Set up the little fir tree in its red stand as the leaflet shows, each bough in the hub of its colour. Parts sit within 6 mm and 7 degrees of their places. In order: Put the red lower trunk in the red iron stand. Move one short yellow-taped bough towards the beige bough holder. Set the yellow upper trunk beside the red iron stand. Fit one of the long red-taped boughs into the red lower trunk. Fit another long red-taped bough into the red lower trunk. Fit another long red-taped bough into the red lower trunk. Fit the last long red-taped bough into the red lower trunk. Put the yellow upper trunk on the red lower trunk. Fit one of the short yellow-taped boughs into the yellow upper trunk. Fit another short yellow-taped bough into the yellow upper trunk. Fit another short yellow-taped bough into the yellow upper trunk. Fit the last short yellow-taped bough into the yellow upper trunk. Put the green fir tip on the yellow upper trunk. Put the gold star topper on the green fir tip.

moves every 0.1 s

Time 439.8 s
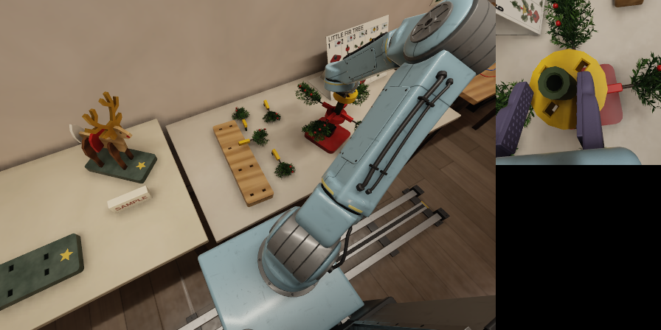C556 R595631421556562555570500428044e576544335

R485465486500498501500e483473476
R484465496499496501500e483477480
R478485511498491502500e492493495
R470509524497486502500e502509512
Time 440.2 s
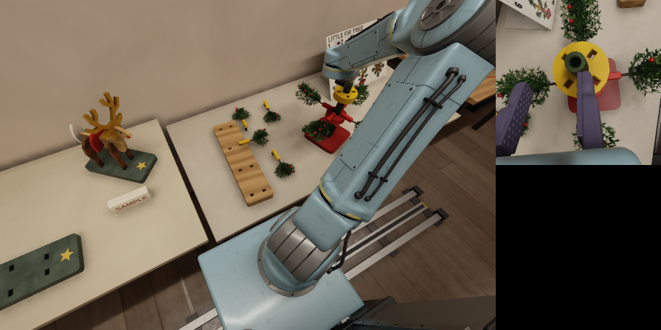C556 R587619419551563558575500433044e571536328

R467526531496483503500e508520524
R465531532496481503500e509524528
R462533532496480502500e508527530
R461534532496481502500e505529530
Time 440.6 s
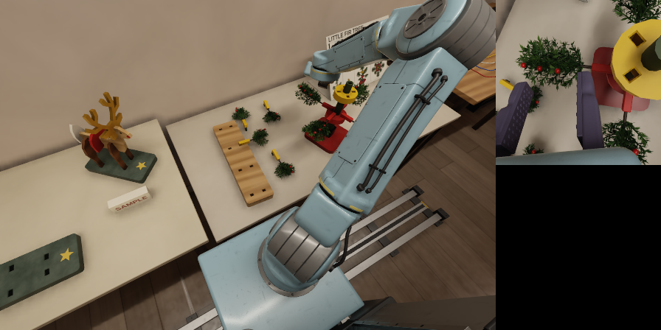C556 R572631433532569565590500456044e574545339

R461533531496481502500e502530530
R462533530496481502500e498530530
R463532529496481502500e494530530
R462533529495481501500e490531531
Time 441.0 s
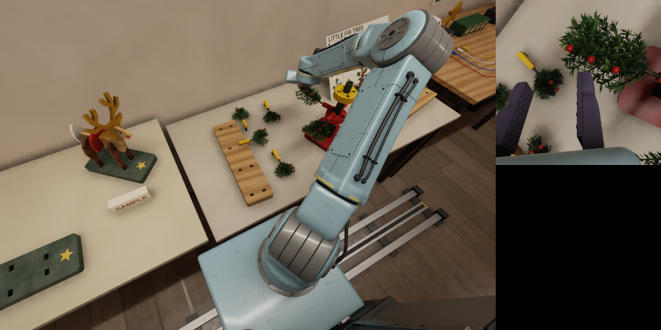C556 R555645446512574567598500483044e573558352

R464535528496482500500
R465539526496483500500
R470542522496485500500
R473544520497487500500e490543525
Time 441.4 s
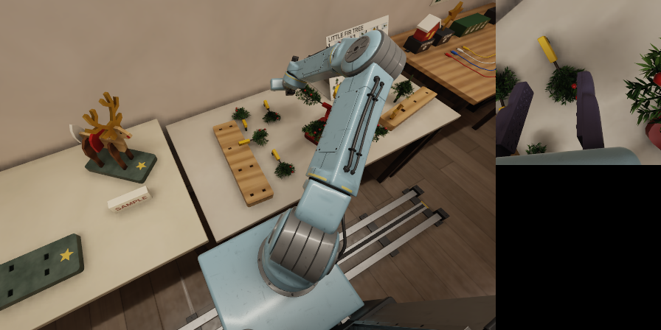C556 R541662457495578562600500508044e566573365

R477546520497487500500e495550523
R481545520497487500500e499554519
R487537518498490500500e502551514
R494530515498492500500
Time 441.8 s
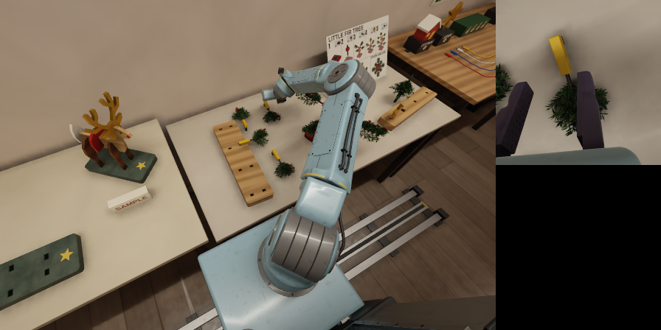C556 R533679465485580558597500524044e565595374

R498516508
R500506503
hold
hold
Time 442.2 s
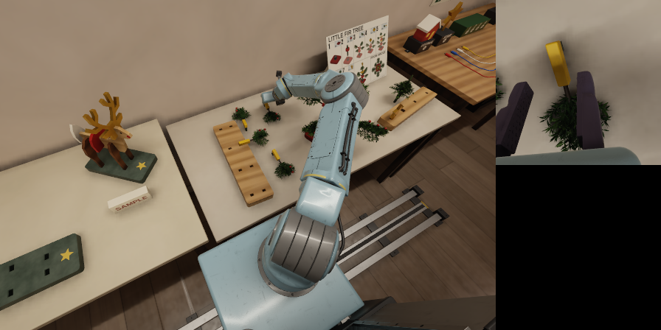C556 R532685468483581556596501529044e565602375

R497507502500499500500
R493514505500498500500
R490520507500498500500
R489521507
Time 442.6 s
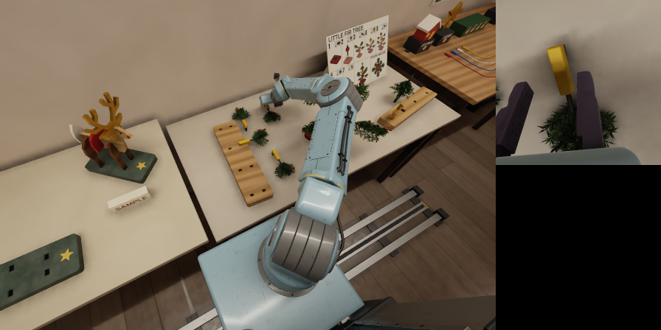C556 R530689470481581556595501531044e563608376

R491516505501499500500
R494509503
hold
hold
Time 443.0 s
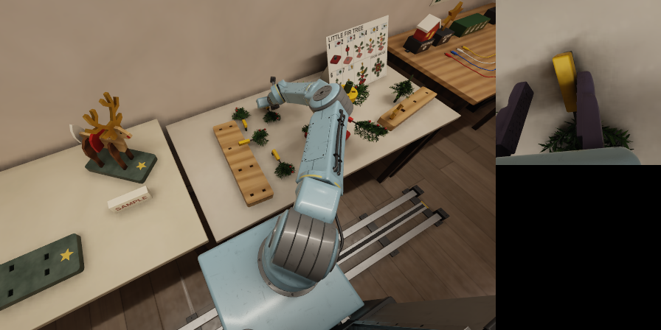C556 R526695472481581556595501532044e560613378

R500500500
hold
R500500500500500500460
R500500500500500500460
R500500500500500500460
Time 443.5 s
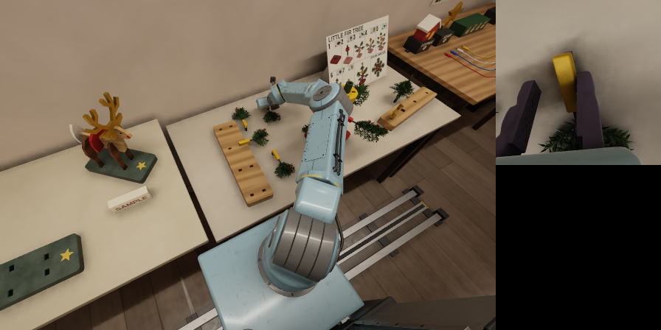C556 R526695472481581556595500532036e560613378

hold
hold
hold
R500499500
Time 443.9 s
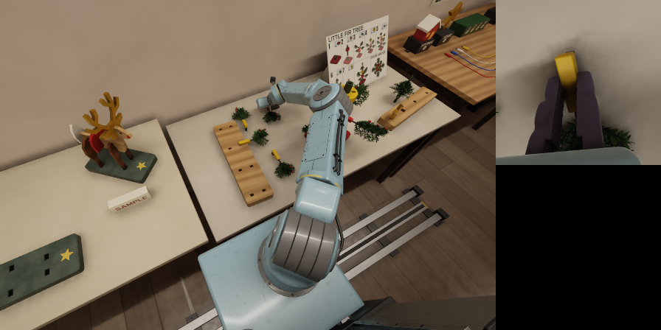C556 R526695472481581556595501532013e560613378

R500495500
R500490500
R502481499499502500500
R505472497499505500500
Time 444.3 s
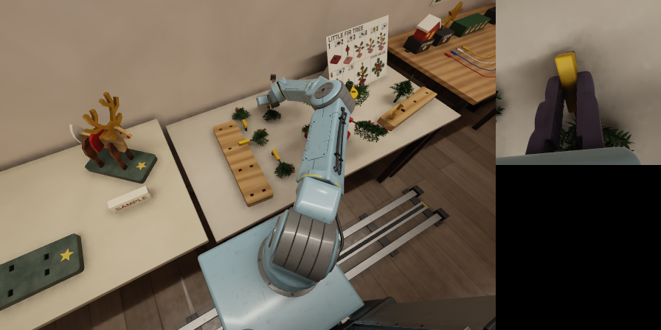C556 R526692472481581556595501531013e561609377

R510467492499510499500
R514466488498514499500e498455493
R517467486498516499500
R520468485498518500500
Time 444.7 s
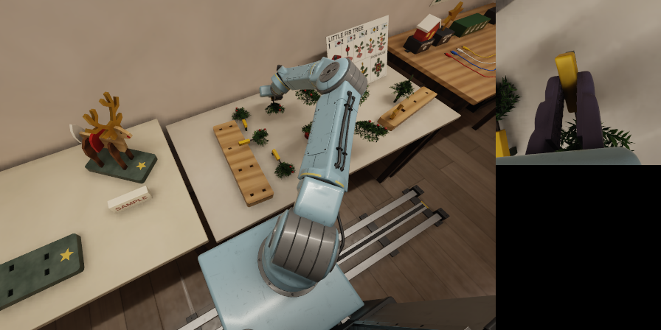C556 R532676467493582557599500512013e560590374

R518468484497519500500
R518468484497520500500
R518468484497519500500
R518467484497519500500
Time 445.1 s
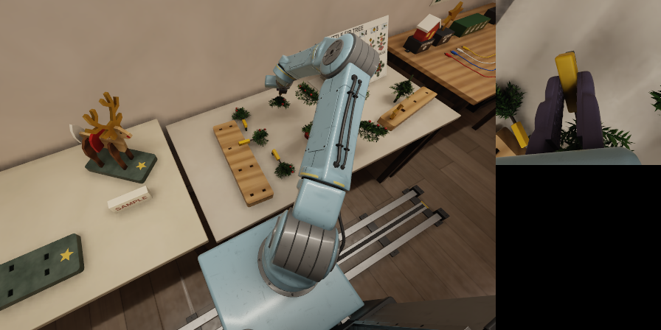C556 R540662460508584553599501484013e557574369

R518467483497519500500
R517469483497519501500e498475486
R517472484497519501500e499479487
R517476484498519501500e498482489
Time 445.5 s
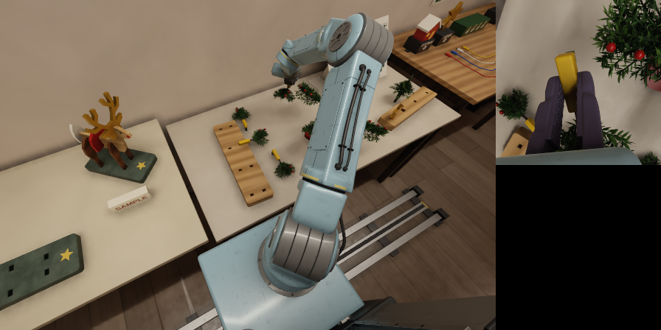C556 R548649453522586546590501456013e556562363

R516481484498519501500
R517485483498519501500
R517489483497519501500
R517489483497519501500
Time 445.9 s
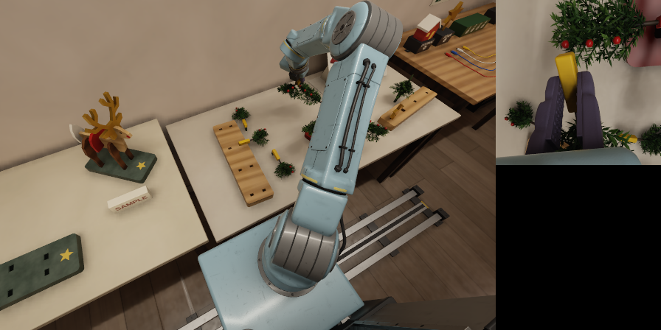C556 R556642445532588535574500432013e555556359

R517489483498519502500
R518489483499519502500
R518489482499519502500
R517489482498519502500
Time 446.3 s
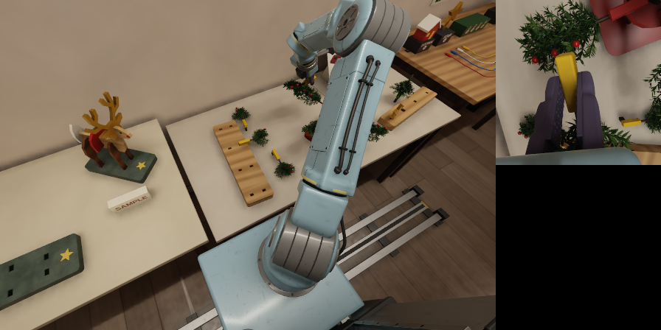C556 R563637438538590524552501414013e555552356

R518488483498519502500
R518488483499519502500
R517489483499518502500e507495493
R518489482499519502500
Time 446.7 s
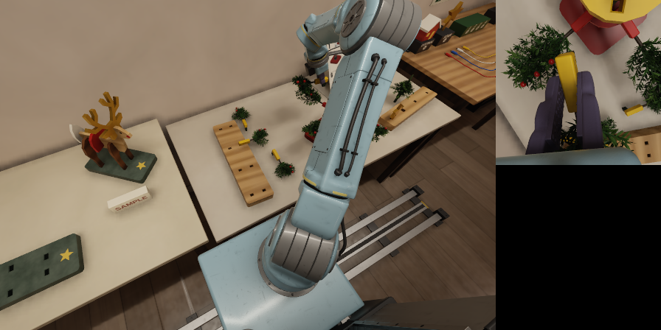C556 R570632431540591512529500404013e556549352

R519491483499518502500
R518492485499517502500
R514495489500513502500
R509497493500508501500
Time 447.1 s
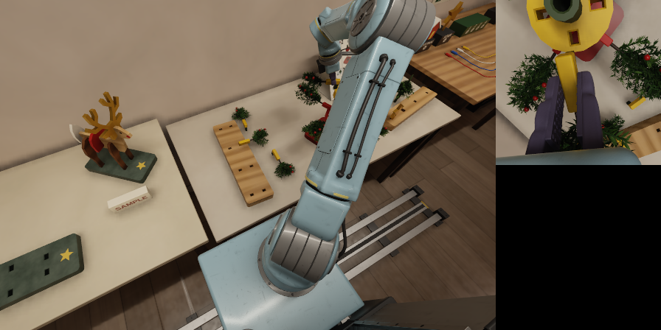C556 R578629424538592501501500400013e559547350

R504499497
hold
hold
hold
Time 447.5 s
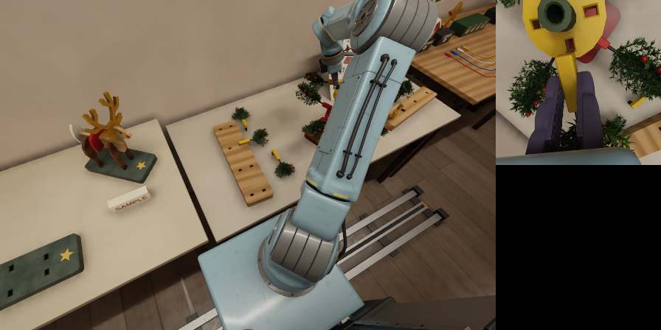C556 R579628423538592499498500400013e559547350

R502501500
R505503500
R507505500
R506507500
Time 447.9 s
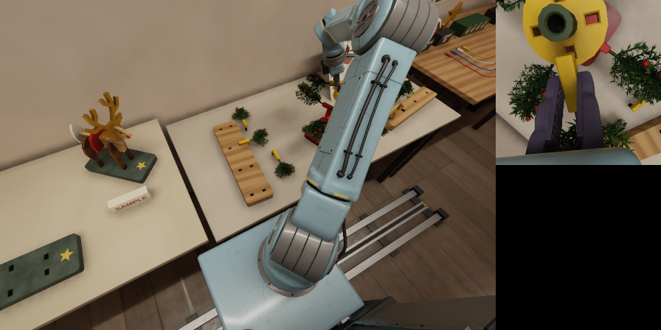C556 R581630423538592499499500400013e560548350

R503508500
R501509500
R500511500
R500512500
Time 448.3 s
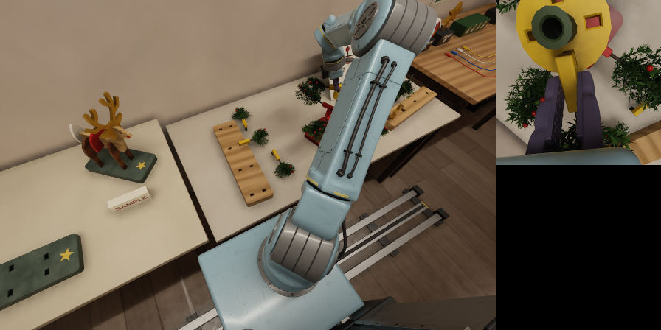C556 R582634423538592499499500400013e561549351

R500510500
R500506500
hold
hold
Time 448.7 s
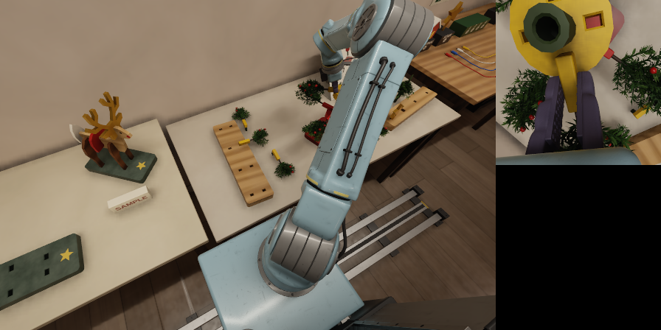C556 R582636423538592499499500400013e561550352

R500501500500500501531
hold
hold
hold
